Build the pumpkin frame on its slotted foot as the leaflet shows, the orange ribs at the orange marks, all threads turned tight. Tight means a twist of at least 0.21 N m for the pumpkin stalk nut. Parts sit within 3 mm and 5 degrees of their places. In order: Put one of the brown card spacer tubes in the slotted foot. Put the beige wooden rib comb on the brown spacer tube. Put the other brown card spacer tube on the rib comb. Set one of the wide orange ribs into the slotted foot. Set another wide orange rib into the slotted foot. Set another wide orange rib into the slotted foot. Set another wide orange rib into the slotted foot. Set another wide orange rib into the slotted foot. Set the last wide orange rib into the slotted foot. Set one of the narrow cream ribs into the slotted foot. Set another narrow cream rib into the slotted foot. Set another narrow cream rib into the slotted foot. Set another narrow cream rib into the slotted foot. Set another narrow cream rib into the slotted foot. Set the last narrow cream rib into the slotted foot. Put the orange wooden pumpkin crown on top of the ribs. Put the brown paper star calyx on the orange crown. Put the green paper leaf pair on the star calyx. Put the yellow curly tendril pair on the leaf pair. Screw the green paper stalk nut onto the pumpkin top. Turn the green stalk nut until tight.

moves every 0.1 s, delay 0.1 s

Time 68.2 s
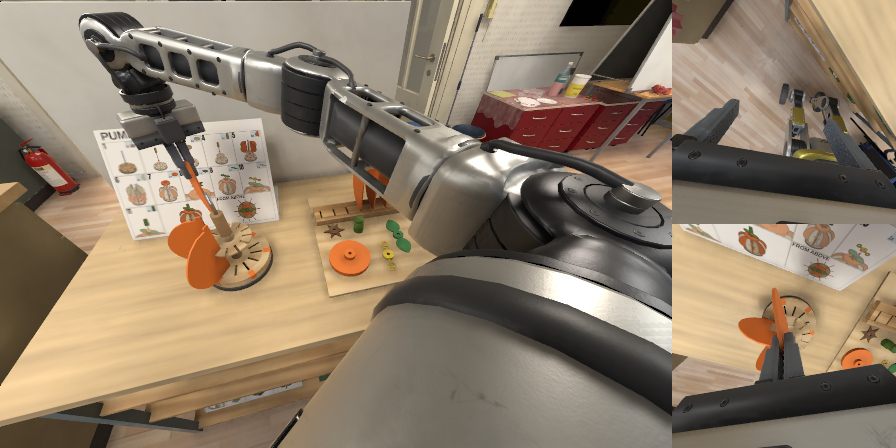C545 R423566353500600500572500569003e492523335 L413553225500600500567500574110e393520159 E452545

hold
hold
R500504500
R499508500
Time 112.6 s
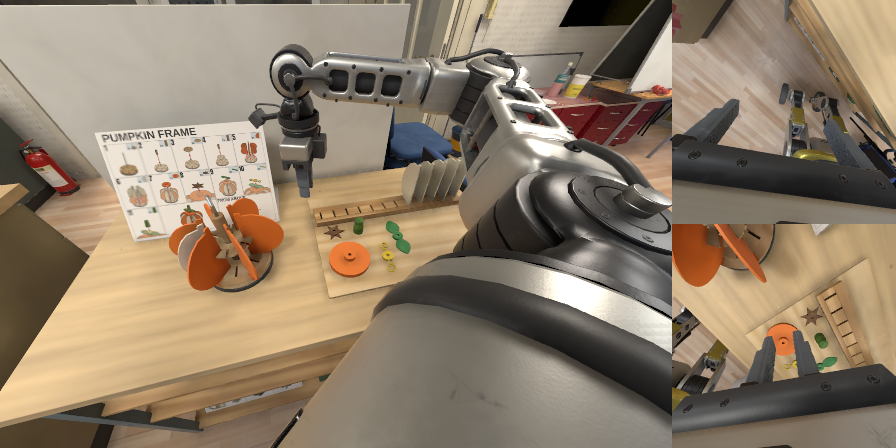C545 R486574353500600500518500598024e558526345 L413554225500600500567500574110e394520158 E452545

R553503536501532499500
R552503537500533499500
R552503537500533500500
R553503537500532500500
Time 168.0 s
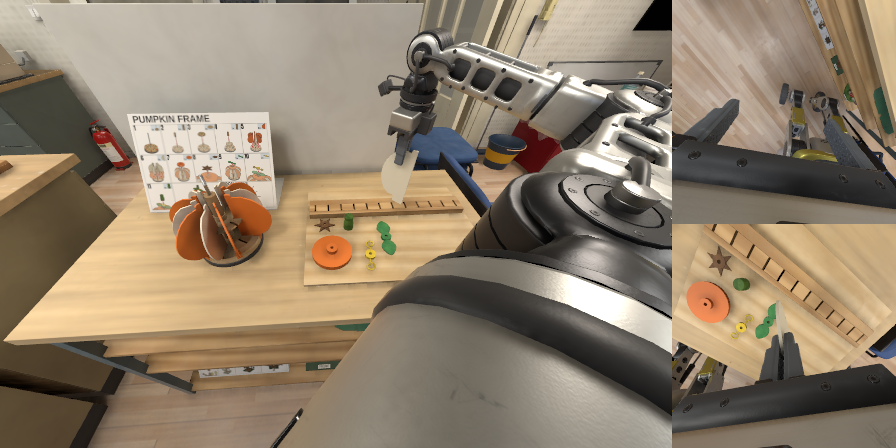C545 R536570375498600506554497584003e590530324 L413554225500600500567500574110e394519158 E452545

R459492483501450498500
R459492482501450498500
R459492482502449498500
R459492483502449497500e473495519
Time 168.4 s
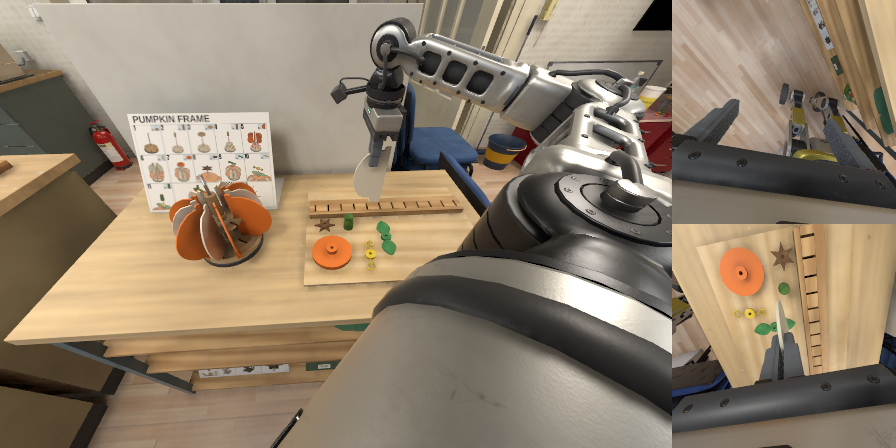C545 R518567367497600505480494598003e582529331 L413554225500600500567500574110e394519158 E452545

R458492484501450497500e470493519
R458492485501450498500e469491517
R458492485501450498500
R458492486501450498500
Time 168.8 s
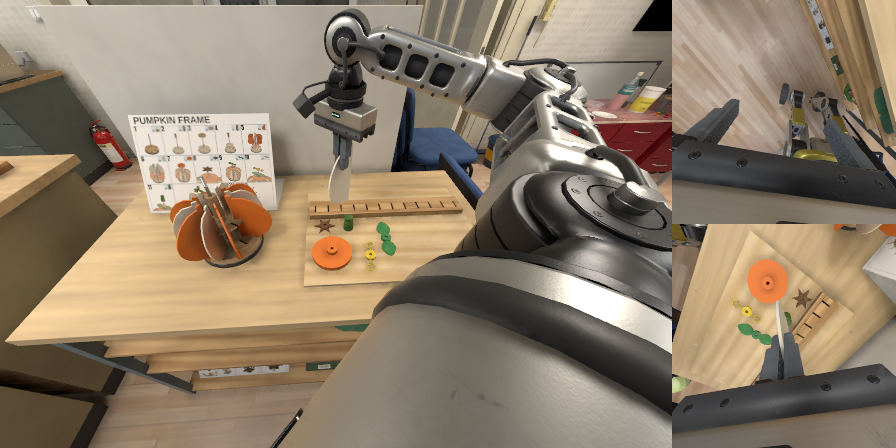C545 R500564360497600505418495556003e569527340 L413554225500600500567500574110e394519158 E452545

R457492487500449497500
R457492488500449497500
R456492489499450497500
R454492491499450498500e454490506
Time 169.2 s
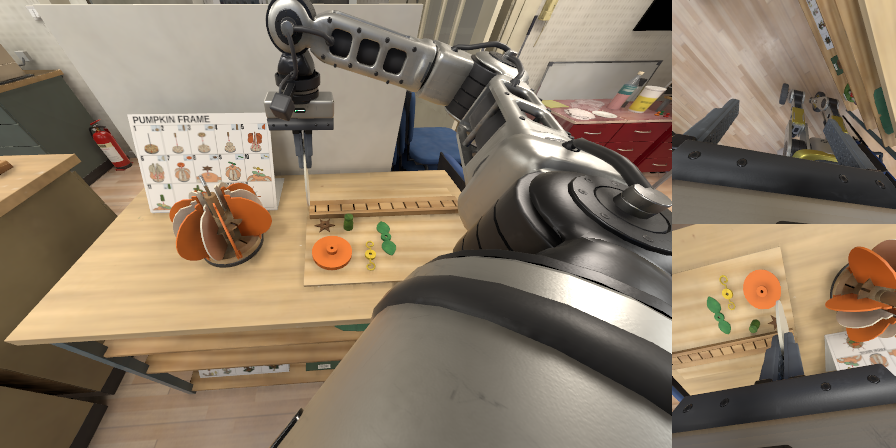C545 R481560354498600503401499483003e552524346 L413554225500600500567500574110e394519158 E452545

R448491494499452499500
R443490496499456499500
R443492497499466499500
R448495499500478500500
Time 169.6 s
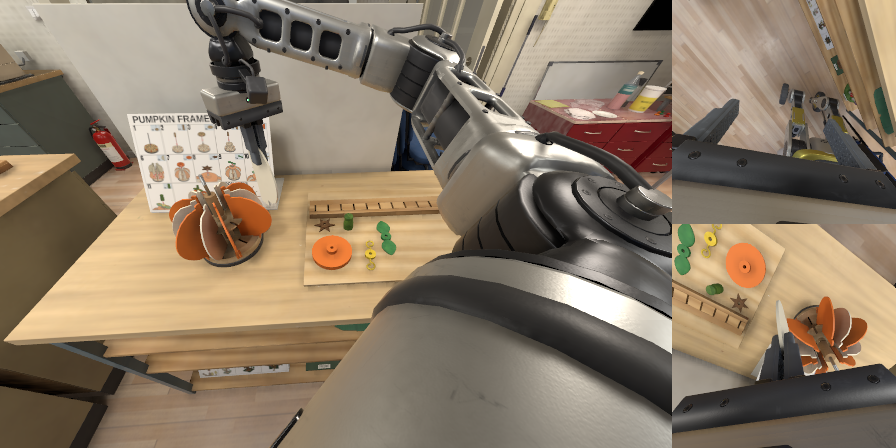C545 R459556351500600500436500423003e528519347 L413554225500600500567500574110e394519158 E452545

R460502500501488501500
R472510500
R485521501
R495528501500500500500
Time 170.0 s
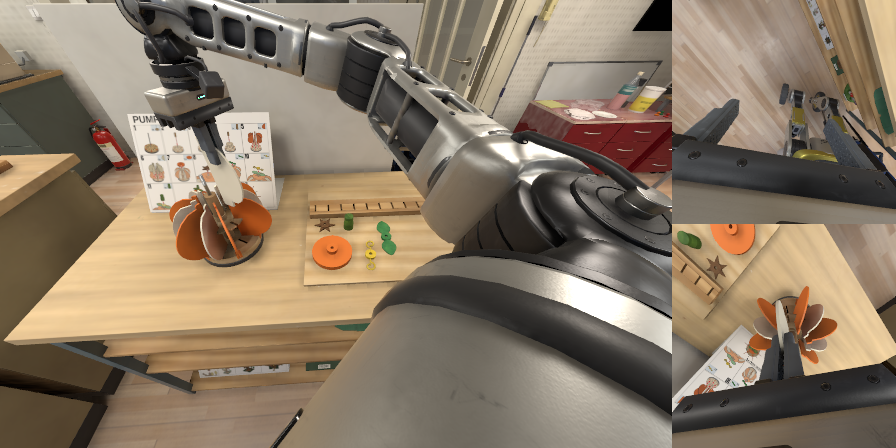C545 R441557350500600500455500411003e510518343 L413554225500600500567500574110e394519158 E452545

R500526501
R501518500
R500509500
R500503500
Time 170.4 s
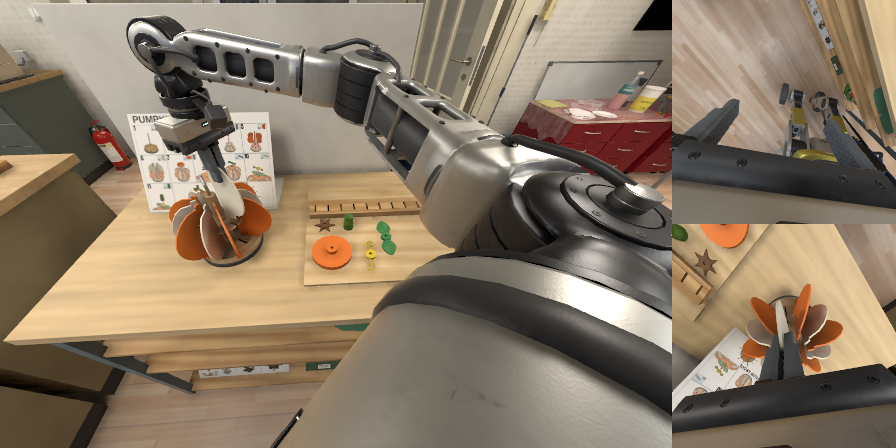C545 R439567350500600500455500411003e510523344 L413554225500600500567500574110e394519158 E452545

hold
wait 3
R501499500
hold
hold
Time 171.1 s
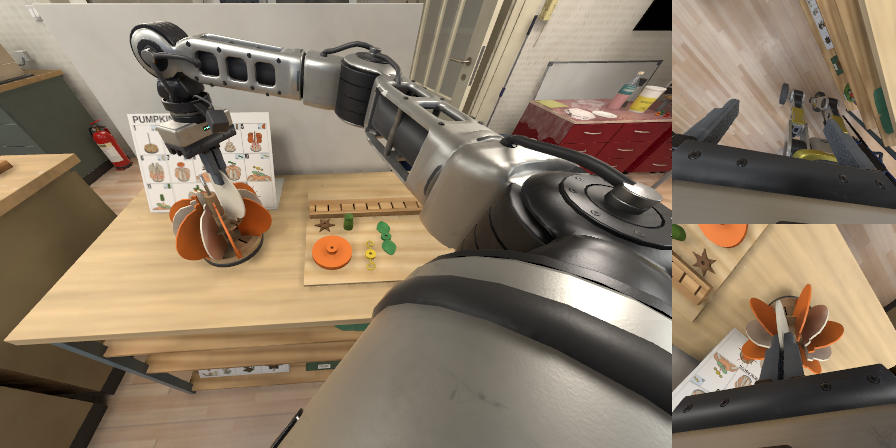C545 R439568350500600500455500411003e510524344 L413554225500600500567500574110e394519158 E452545

hold
R500504500
R501508499
R501510499
R500511500
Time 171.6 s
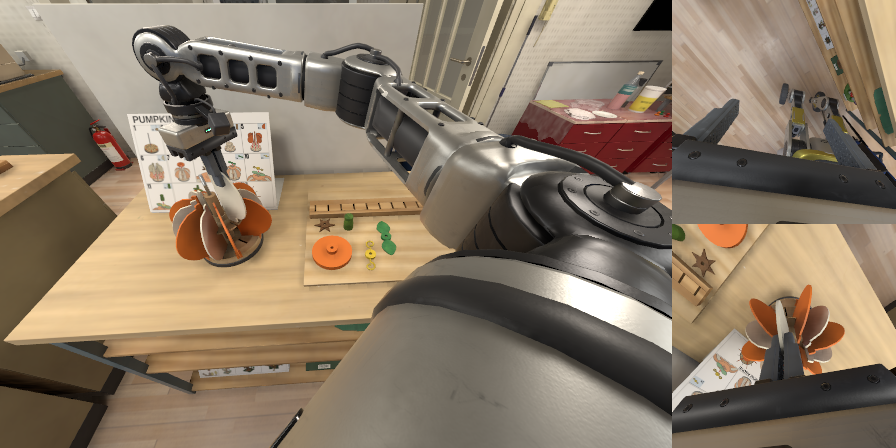C545 R440569350500600500455500411003e511524344 L413554225500600500567500574110e394519158 E452545

R500514500
R500517500
R500519501
R500522501
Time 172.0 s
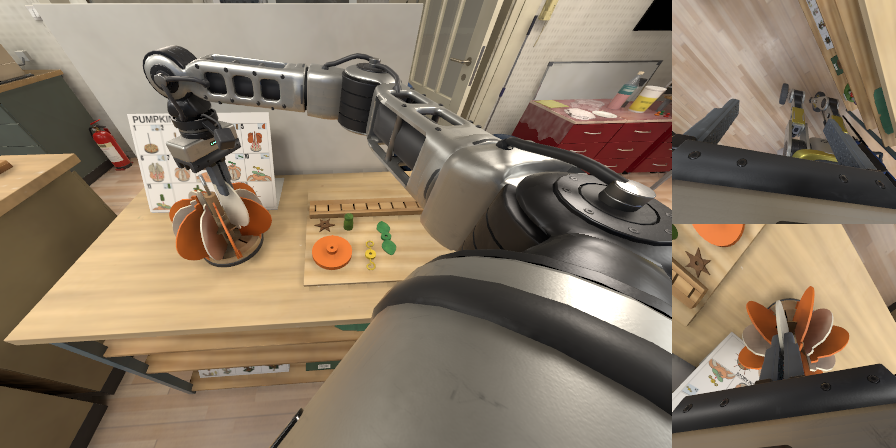C545 R440575350500600500455500411003e511527345 L413554225500600500567500574110e394519158 E452545

R500524500
R500523500
R500523500
R500522499
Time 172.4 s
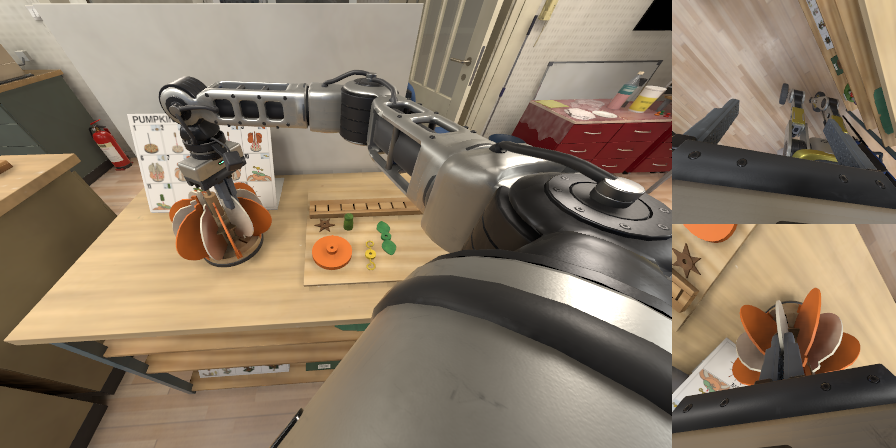C545 R440585350500600500455500411003e511532345 L413554225500600500567500574110e394519158 E452545

R500518499
R501513500
R501506500500500500500
hold
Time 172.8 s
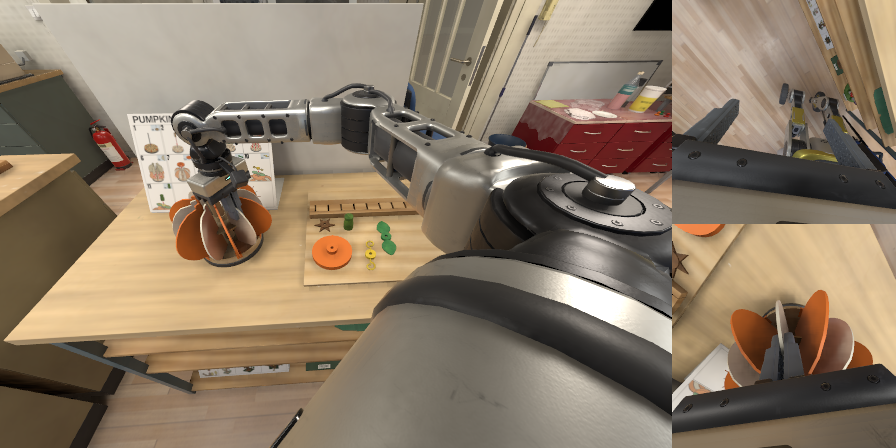C545 R440593350500600500455500411003e512535345 L413554225500600500567500574110e394519158 E452545

hold
hold
R501501500500500500511
hold
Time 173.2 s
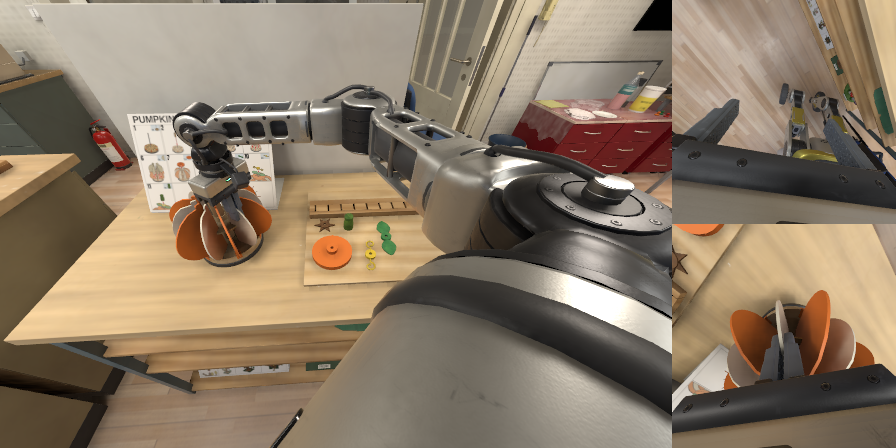C545 R440593350500600500455500411005e512535345 L413554225500600500567500574110e394519158 E452545

R500500500
hold
hold
hold
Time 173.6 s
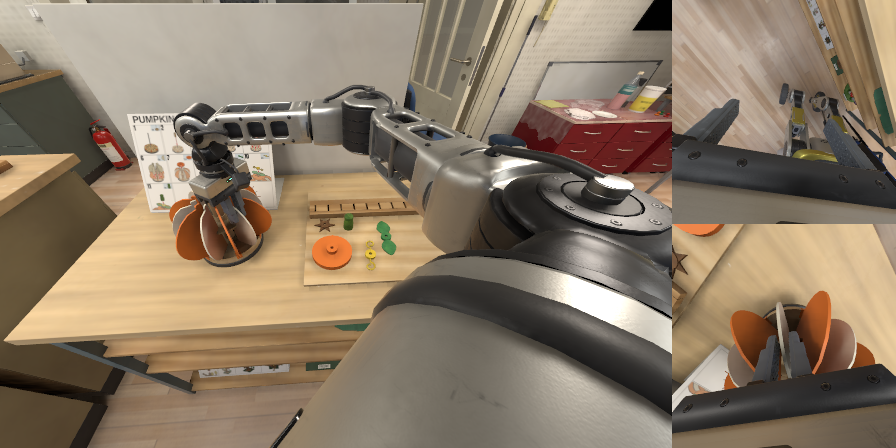C545 R440594350500600500455500411014e512535345 L413554225500600500567500574110e394519158 E452545

hold
R500491500
R500482500
R500475500
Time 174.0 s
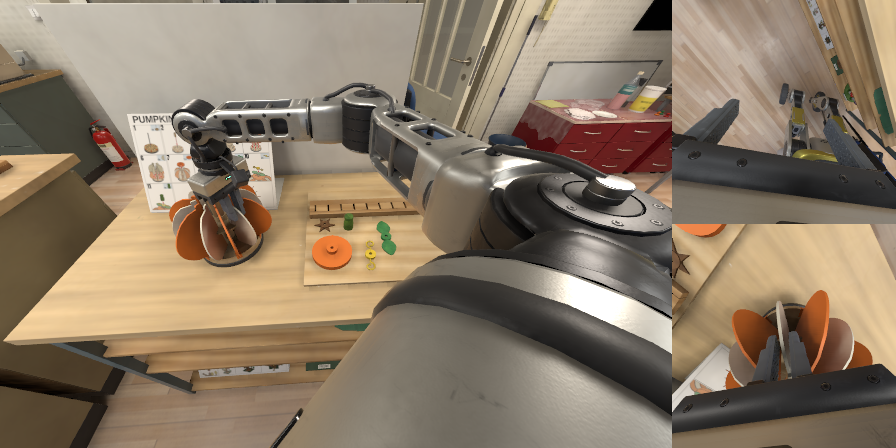C545 R440591350500600500455500411014e512535345 L413554225500600500567500574110e394519158 E452545

R502474499
R511482499
R522495499499502499534
R534507498499509500500
